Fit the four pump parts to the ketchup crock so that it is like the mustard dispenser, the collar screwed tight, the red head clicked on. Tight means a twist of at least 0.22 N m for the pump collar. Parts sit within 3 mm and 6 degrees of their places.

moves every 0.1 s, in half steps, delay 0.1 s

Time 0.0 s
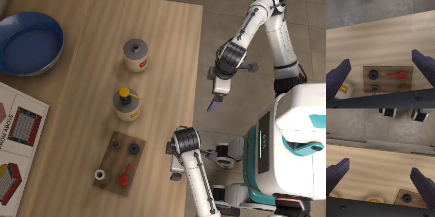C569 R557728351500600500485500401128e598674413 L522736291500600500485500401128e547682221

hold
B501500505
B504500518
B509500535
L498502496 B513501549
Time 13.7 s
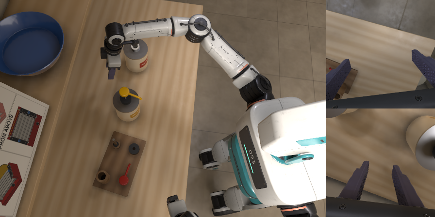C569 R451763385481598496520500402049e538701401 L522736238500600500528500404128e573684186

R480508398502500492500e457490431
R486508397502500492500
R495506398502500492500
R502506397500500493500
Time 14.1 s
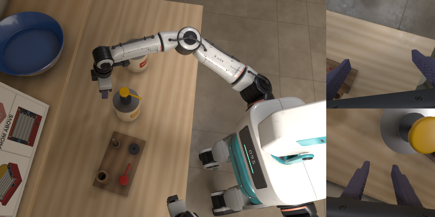C569 R448764362488599498520501402046e528699386 L522736238500600500528500404128e573684186

R511508398500500493500
R519506400502500492497e481494441
R526506399502500492497e485492443
R532506401501500491500e489494447
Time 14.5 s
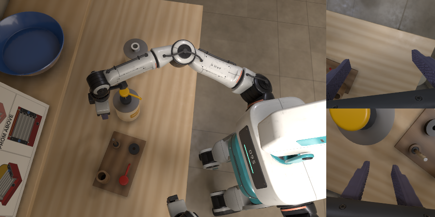C569 R452766339493600499520501402043e524699373 L522737238500600500528500404128e573684186

R538508402501500491500
R536510410501500491500
R525522433
R515532462499500497500
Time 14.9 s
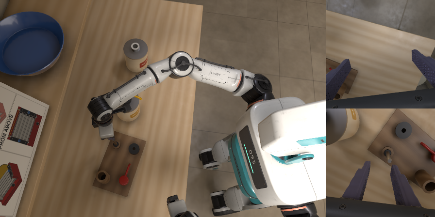C569 R459769320499600500520500402043e522700363 L522736238500600500528500404128e573684186

R507524483
hold
hold
hold
R499516502
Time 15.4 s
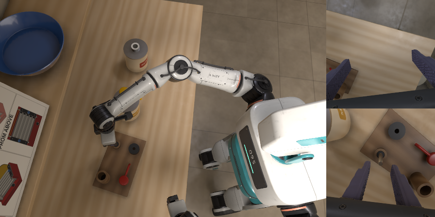C569 R460772318500600500520500402043e521701362 L522736239500600500528500404128e573684185

R500532500500500500497
R500542500
R500542500500500500495e497512498
R502538501
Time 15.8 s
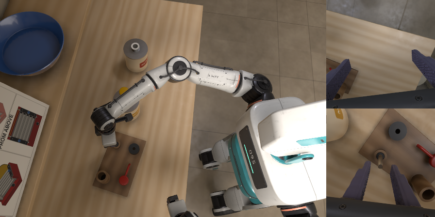C569 R460779318500600500520500402038e520704362 L522736239500600500528500404128e573684185

R500530500
R499518502
hold
hold
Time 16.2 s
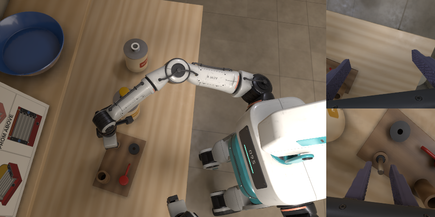C569 R460784318500600500520500402038e520706362 L522736239500600500528500404128e573684186

R501500498500498500462
hold
R500500500
hold
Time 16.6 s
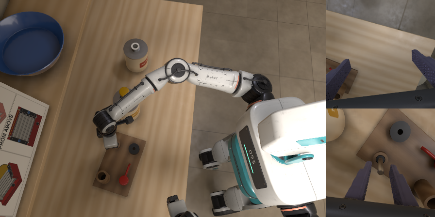C569 R460784318500600500521500402038e520706362 L522736239500600500528500404128e573684186

hold
hold
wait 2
R500498500
R500484500
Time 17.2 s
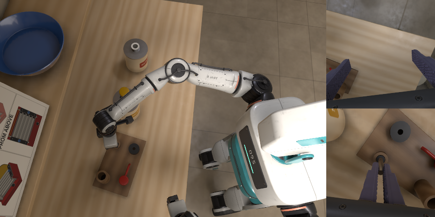C569 R460784318500600500520500402010e520706362 L522736239500600500528500404128e573684186

R500466500
R500462500
R500466500
R500482500
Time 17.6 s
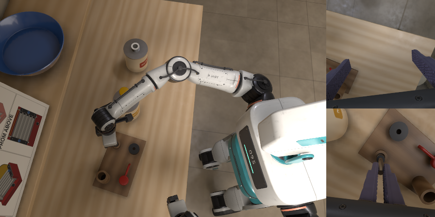C569 R460777318500600500520500402010e521703363 L522736239500600500528500404128e573684186

hold
hold
R522494513
R546488529
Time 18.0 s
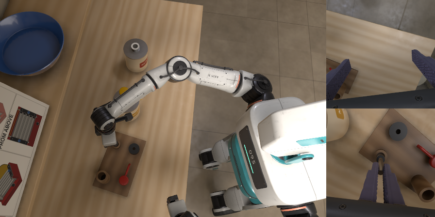C569 R462776319500600500520500402010e521702365 L522737238500600500528500404128e573684186

R564482542e529464582
R579480548
R584478551
R585478554
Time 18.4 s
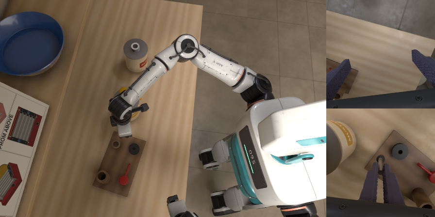C569 R478772329499600500521500402010e529695384 L522736238500600500528500404128e573684185

R583476557e550484577
R578476561
R572474567
R565474575
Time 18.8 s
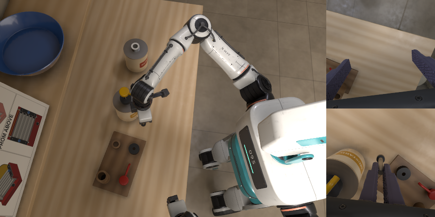C569 R495766342499600499521500402010e541694402 L522736238500600500528500404128e574684186

R555472580
R545470586
R533468591e559524553
R524468595e557524545
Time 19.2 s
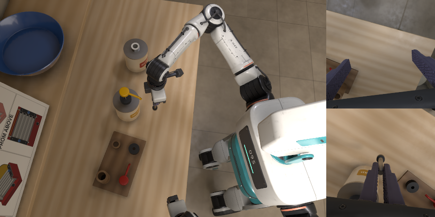C569 R505760361499600499520499402010e556699417 L522736239500600500528500404128e574684185

R516468597
R507470596
R494470598
R485468598
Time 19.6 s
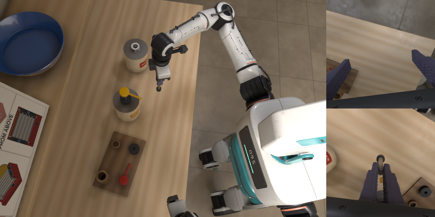C569 R507753381500600499521499402010e566707424 L522736239500600500528500404128e574684185

R474470596
R462472594
R452474588
R445476584e475468483
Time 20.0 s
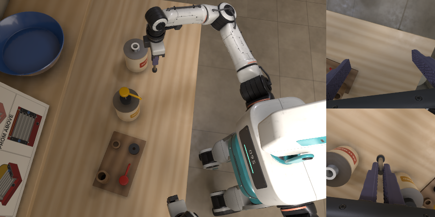C569 R499747401500600499520499402010e566707424 L522736239500600500528500404128e574684185

R438478582e469462477
R437476581503502502500e461462471
R438478579
R438482575
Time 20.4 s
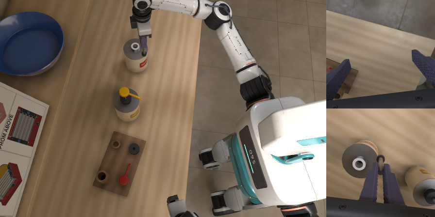C569 R486742419501600499520499402010e557699418 L522736239499600500528500404128e573684185

R453498558
R470512536
R485510519
R494504506
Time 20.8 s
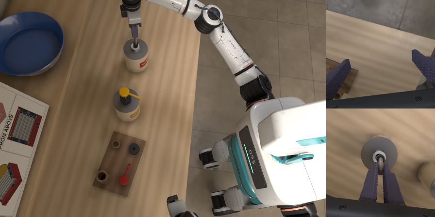C569 R479743428500600500520500402010e550697412 L522736239500600500528500404128e574684185

hold
hold
R500506500500500500505
R500514500
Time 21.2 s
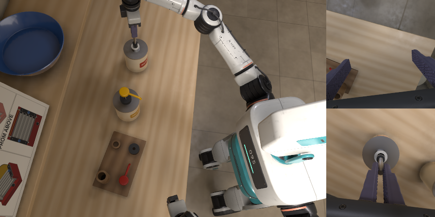C569 R479744427500600500520500402010e550697412 L522736239500600500528500404128e573684185

R500520500
R500520500
R500522500
R500526500499498502500
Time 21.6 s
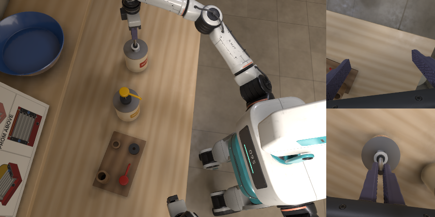C569 R479749427500600500520500402011e551699414 L522736239500600500528500404128e573684185

R500534500
R500538500
R500532500
R500522500
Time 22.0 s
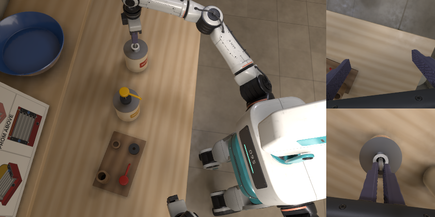C569 R479756428499600500521500402011e553703416 L522736239500600500528500404128e573684185

hold
R500502500
hold
hold
R500502500500500500519
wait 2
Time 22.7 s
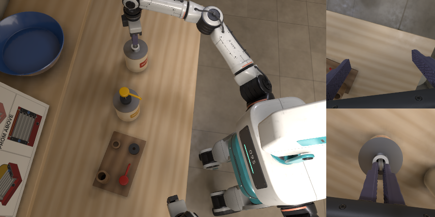C569 R479757427499600500521500402011e553703416 L522736238500600500528500404128e573684185

hold
hold
hold
R500486500e496488495
R500460500e493476489
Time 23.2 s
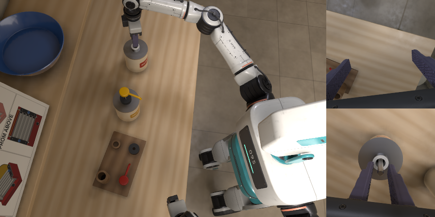C569 R479757427499600500521500402030e553703416 L522736239500600500528500404128e573684185

R500442479499506502504
R502444448500514504500
R501454422500522507509
R502466409499526509500
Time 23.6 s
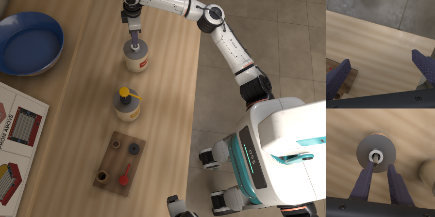C569 R479746420497600500513500401039e554699416 L522736239500600500528500404128e573684186

R503476400499526509504
R504482398499526509500e505486499
R502486397499526509505e501482494
R504490398499528509500e493482489
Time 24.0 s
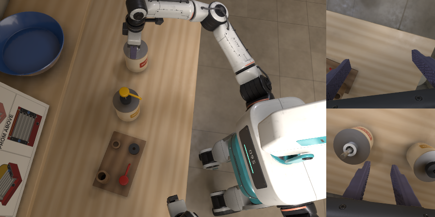C569 R480741398489599503493502400048e556696416 L522736239500600500528500404128e573684186

R504494398499528509505e487480483
R502496397501526510500e482476476
R501498399501526510504e476476470
R503500400502526508500e472470461
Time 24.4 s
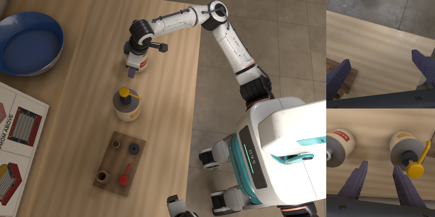C569 R480739376482598507472502404057e552691411 L522737239500600500528500404128e573684186

R503502400502528508505e470466452
R504506401501528510500e467466446
R504512401503528511504e463468439
R505522404504528509500e462470430
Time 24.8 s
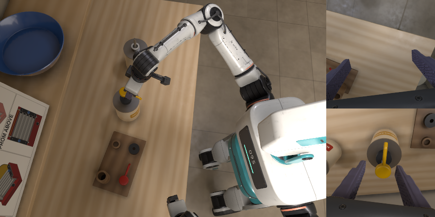C569 R481740354478596514453502412066e544683398 L522736239500600500528500404128e573684186

R505534408504530509500
R504546414504530509500
R503554419507530508504
R504564426507530508500
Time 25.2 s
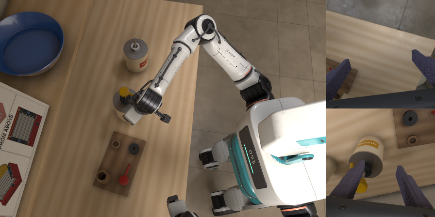C569 R482749334475594524434502425070e535680380 L522736239500600500528500404128e573684186

R503572435507528508500e465512413
R504580442505528507500e470520413
R503582446505526507500
R502584448508526507500
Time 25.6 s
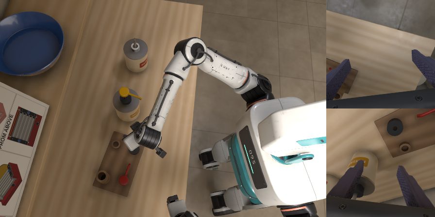C569 R483765320477591535418502442070e527685360 L522737239500600500528500404128e573684186

R502584448508526507503
R504586449508526507500
R503576463506520506500e492548430
R499562486502512504500
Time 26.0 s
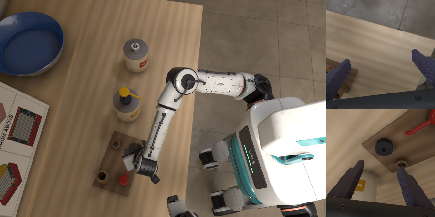C569 R483784309481587545409501460073e523697340 L522736238500600500528500404128e574684186

R496542502
hold
hold
R498498499
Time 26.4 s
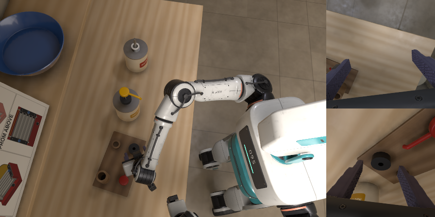C569 R483791308482587547407501463073e522700339 L522736239500600500528500404128e573684186

hold
R497510505500500500496
R494530515
R491542523500500500493
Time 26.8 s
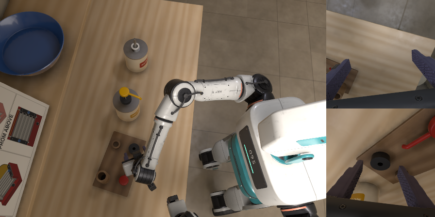C569 R482793309482587546407500463073e522702340 L522736238500600500528500404128e573684185

R490544525e489534519
R492532518499500502500e490532522
R497516510e495516513
hold
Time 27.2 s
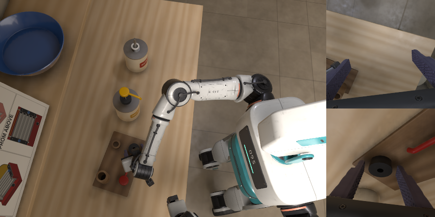C569 R481801314481587546407500463066e520708343 L522736239500600500528500404128e573684185

hold
R500500500500500500460
R500500500500500500460
R500498500500500500460
hold
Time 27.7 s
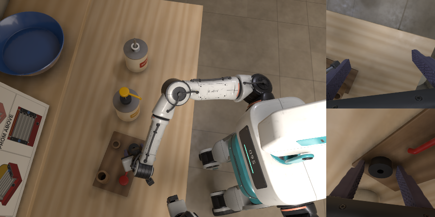C569 R481801314481587546407500463062e520708343 L522736239500600500528500404128e573684185

R500500500500500500460
R500500500500500500490
R500490500500500500490
R500470500500500500490
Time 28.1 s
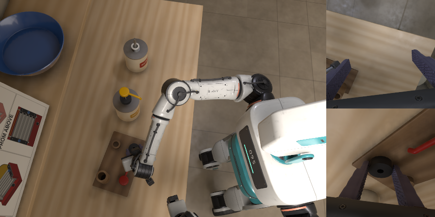C569 R481800314481587546407500463048e520707344 L522736239500600500528500404128e573684185

R499458497
R501458498
R500470500
R499486502
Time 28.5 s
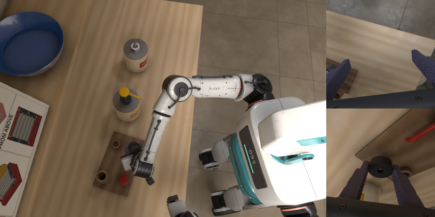C569 R481792313481587546407500463048e521703345 L522736239500600500528500404128e573684185

hold
R500500500
hold
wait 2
R497476512500492500500
